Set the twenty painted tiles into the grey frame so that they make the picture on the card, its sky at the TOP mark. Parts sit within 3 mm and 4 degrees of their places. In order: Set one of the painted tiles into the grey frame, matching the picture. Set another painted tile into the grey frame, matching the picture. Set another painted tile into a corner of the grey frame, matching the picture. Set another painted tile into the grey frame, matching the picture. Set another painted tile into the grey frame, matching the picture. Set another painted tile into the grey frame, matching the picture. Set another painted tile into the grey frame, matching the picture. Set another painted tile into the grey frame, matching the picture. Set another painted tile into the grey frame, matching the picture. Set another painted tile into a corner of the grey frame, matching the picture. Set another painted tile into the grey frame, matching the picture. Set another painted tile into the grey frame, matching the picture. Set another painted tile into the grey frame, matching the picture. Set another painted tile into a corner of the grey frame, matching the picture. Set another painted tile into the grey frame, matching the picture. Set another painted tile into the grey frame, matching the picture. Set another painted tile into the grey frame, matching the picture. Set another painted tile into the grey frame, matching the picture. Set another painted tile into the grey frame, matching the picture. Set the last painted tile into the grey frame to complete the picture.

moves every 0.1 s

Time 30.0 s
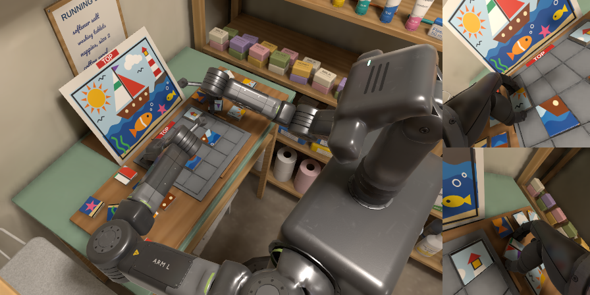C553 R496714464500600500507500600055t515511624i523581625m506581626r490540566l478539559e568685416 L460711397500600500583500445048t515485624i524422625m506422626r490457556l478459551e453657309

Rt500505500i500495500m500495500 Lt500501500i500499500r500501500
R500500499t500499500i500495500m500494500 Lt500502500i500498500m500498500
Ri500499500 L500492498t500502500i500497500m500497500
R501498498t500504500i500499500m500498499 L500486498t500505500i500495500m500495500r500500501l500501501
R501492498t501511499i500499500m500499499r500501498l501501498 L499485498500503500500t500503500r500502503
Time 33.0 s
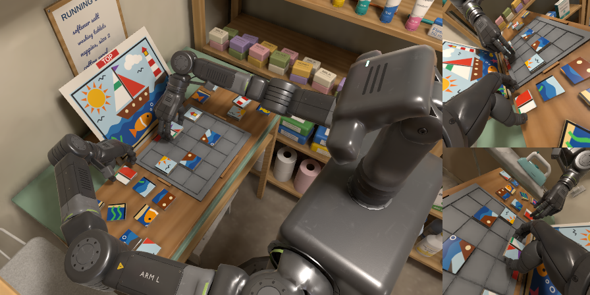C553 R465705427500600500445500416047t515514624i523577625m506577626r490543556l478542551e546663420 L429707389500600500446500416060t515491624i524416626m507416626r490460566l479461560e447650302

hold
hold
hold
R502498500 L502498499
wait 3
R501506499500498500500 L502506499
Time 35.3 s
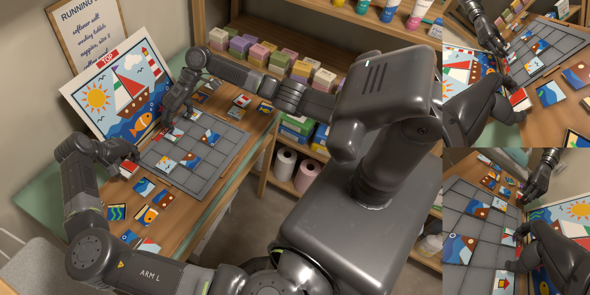C553 R470705438500600500419500441059t515509624i524584625m506584625r490540562l479539557e557667425 L433706392500600500445500416048t515485624i523422625m506423625r490460562l479461557e447650303

R521495546500545500500r500500502 L550485533r500500497l501499498
R520497546500545500500r500500502 L553491536m500507499r500500497l500500498e510496525
R519500545500545500500r500500502 L554496536e513498528
R518502544501544500500r500500502 L554500535i500506500r499499497l500500498e515497531
R518504542501543500500 L552503533e518501531
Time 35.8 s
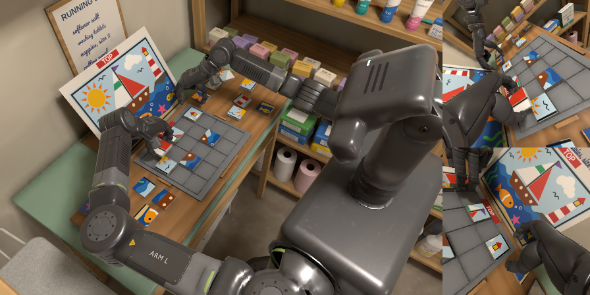C553 R479705461500600499401501513059t515509624i524584625m506584625r490540565l478539560e572671429 L459703410500600500445500416047t515486624i523423625m506423626r490460558l479460553e452648314

R517504539501539500500 L547504530e520503530
R513503530501531500500 L537504524r500499499l500499498e518503524
R509502520501522500500 L525503516
R505501509500512500500 L513501508
R502500503500505500500 L506500502r500499499
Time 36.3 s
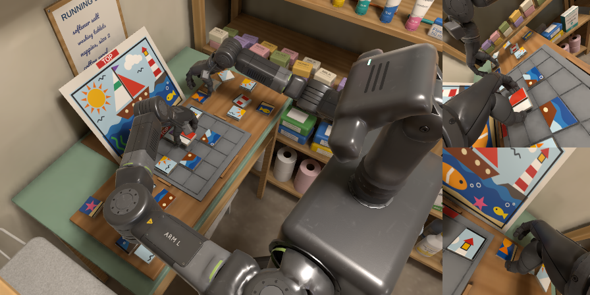C553 R485707475500600500417500556059t515509624i524584625m506584625r490540566l478539560e575673429 L475705421500600500445500416047t515486624i524423626m506423626r490458557l478459551e460649325

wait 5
L500498498
R500498498
L499498498
hold
R500499498
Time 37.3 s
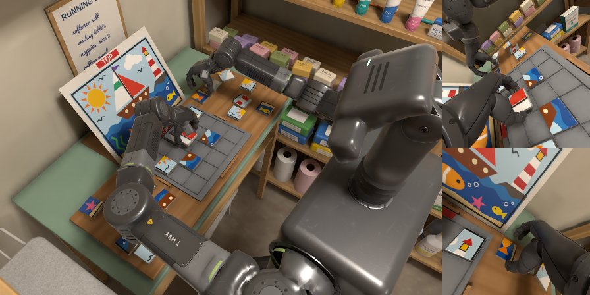C553 R485707475500600500418500558059t515509624i524584625m506584625r490540566l478539560e575673429 L475705421500600500445500416047t515486624i524423626m506423626r490458556l478459551e460649325

hold
R500500498 L500500498
R500505498 L500506498
R500511498 L501512499500501500500
R500516498 L501514499
R500515499500499500500t500503500i500497500m500498500 L501511499t500491499i500504499m500505499
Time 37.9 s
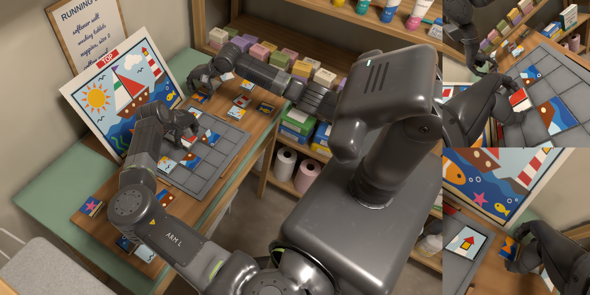C553 R485711475500600500418500558059t515509624i524584625m506584625r490540566l478539560e575674428 L475709421500600500444500417047t515486624i524423626m506423626r490458556l478459551e461652325

R500511499t500505500i500495500m500495500 L500508499t500497500i500501500m500502500
R500505499t500505500 L500504499t500501500i500499500m500499500
Rt500505500i500495500m500495500 Lt500501500i500499500m500499500
Rt500504500i500495500m500495500 L500498498t500502500i500498500m500498500
Rt500499500i500499500 L500492498t500502500i500497500m500497500
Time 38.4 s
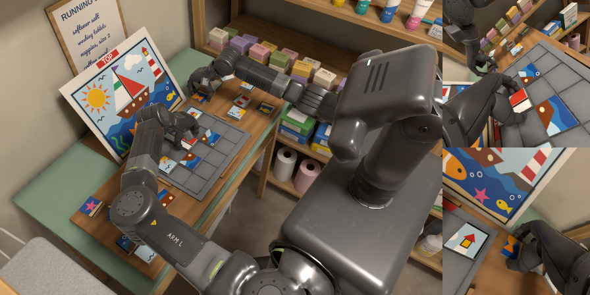C553 R485714475500600499418500557049t515514624i524578626m506578625r490540566l478539560e575675427 L475712421500600500444500417051t515488624i524421626m506421626r490458556l478459551e462653326

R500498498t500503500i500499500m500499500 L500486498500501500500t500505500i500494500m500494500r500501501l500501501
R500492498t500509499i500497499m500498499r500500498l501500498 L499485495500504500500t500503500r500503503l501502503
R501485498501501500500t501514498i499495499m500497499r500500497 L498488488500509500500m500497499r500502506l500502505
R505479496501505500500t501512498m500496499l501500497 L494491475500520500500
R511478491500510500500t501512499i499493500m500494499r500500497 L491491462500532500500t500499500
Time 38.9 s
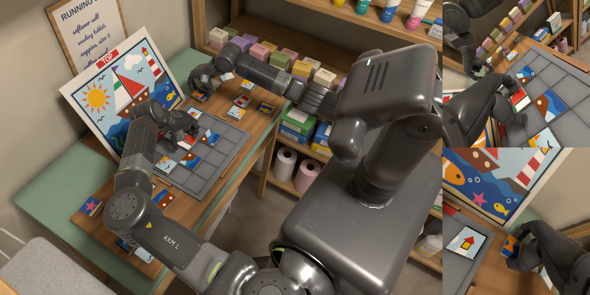C553 R486709475500600500420500560048t515516624i523578625m506578625r490540563l479539557e575674428 L474706415499600500430500428060t515491624i524415626m506416625r490460561l478461556e459651323

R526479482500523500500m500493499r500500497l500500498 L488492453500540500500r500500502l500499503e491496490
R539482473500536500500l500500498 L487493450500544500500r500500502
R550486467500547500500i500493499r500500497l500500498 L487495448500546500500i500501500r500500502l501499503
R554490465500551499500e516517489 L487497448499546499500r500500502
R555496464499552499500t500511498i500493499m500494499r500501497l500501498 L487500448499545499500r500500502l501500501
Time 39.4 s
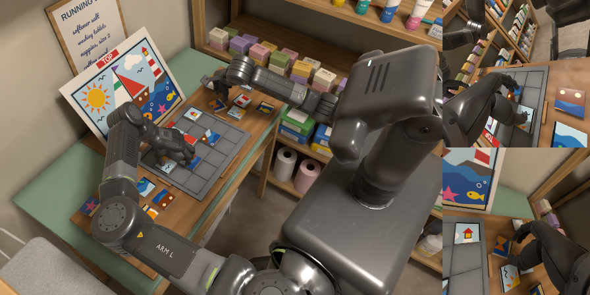C553 R507702461499600500475499597031t516526624i523571625m506572624r490540559l479540554e586681425 L467704391500600501400500494059t515490624i524416626m506416625r490460564l479460559e455650318

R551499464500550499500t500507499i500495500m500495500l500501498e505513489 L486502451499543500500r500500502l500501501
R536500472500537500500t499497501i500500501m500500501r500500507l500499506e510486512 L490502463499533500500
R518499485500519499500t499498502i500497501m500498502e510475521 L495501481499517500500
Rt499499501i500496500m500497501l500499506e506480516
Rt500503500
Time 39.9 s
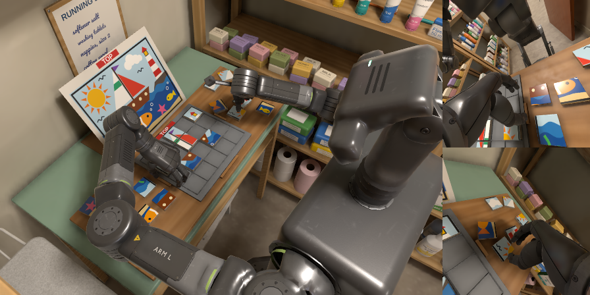C553 R519703453499600501517499599024t515527624i523566625m506567626r490540566l479539560e591678427 L464705380500600501405500530059t515490624i524416626m506416625r490460566l478461560e453649316

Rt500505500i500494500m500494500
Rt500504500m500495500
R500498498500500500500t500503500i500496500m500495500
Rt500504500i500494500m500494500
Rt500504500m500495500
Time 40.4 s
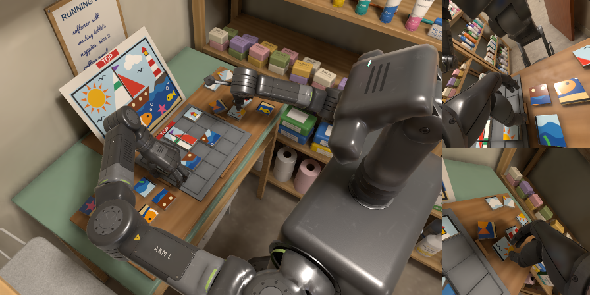C553 R519702453499600500517500599013t515532624i523560625m506560626r490540566l479539560e591678427 L464705380500600500405500530059t515490624i524416626m506416625r490460566l478461560e454649316

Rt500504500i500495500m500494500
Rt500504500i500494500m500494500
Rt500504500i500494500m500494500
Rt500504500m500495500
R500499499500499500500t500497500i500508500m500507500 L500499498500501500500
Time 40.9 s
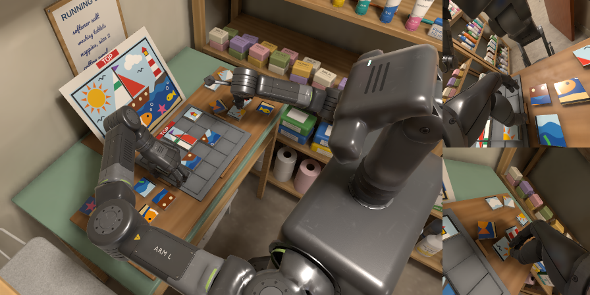C553 R519703453499600500517500599000t515538624i524551626m506551626r490540566l479539560e591678427 L464705380500600500405500530059t515490624i524416626m506416625r490460566l478461560e454649316

R501499501500495499500t500490500i500515500m500514500 L499499496500502500500
R502499506500488499500t500484500i501519500m500519500 L498499492500506500500
R504500513500477499500t500482500i500518500m500519500 L497499485500512500500
R505501519500467500500t500481500i500518500m500519500 L496500480500516500500
R506503523500459501500t500485500i500514500m500514500 L495502478500518500500
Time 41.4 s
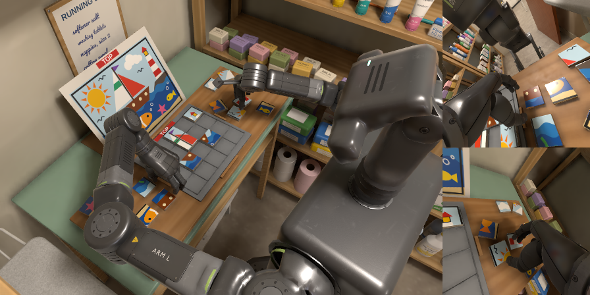C553 R520703457501600500489500599041t515519624i524575626m507576626r490540566l479539560e600674430 L463705375500600500410500543059t515490624i524416626m506416625r490460566l478461560e453649315

R506503524500457501500 L495503479500517500500
R506505523500458501500 L496503483500514500500e496496496
R505505520500464501500 L497502489500509500500e497493498
R504504516501473501500 L498500494500505500500e498492501
R502501510501482501500 Le499495501
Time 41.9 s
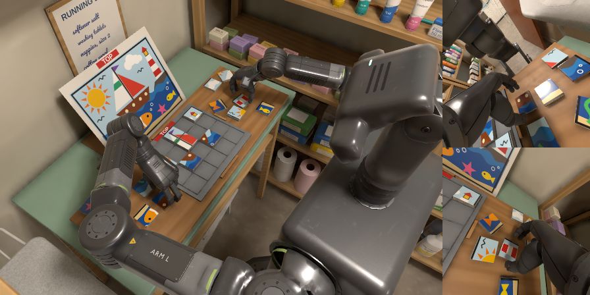C553 R523706469501600500430500572059t515509624i524583626m507584626r490540566l479539560e616664432 L461707369500600500421500561059t515490624i524416626m506416625r490460566l478461560e451647312

R501500504500490501500
hold
hold
R500498499
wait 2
R500505499
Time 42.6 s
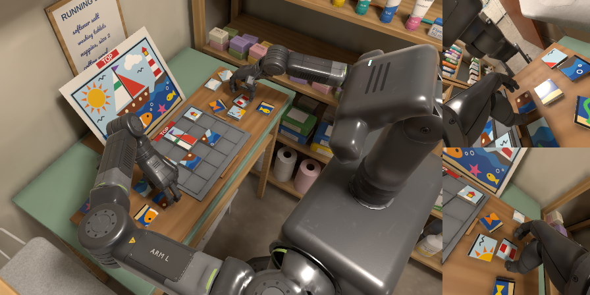C553 R523707470500600500426500567059t515509624i524583626m507584626r490540566l479539560e617663432 L461707369500600500420500561059t515490624i524416626m506416625r490460566l478461560e451647312

R500512499
R500517499
R500516499t500504500i500499500m500497500
R500511499t500506500i500496500m500495500
R500506498m500495500
